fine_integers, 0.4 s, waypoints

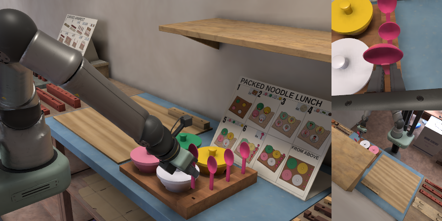R 371 -353 119, 66 1 -75, 1 -100 0, 9. Base. Camera -238 -1023 650, 57 74 -36, 79 -62 -2
37084,-35312,11921,-29365,-142,-11043,941,0,0,0

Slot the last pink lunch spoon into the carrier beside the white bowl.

36437,-36235,10315,-29411,-113,-11020,40,-2,-6,0
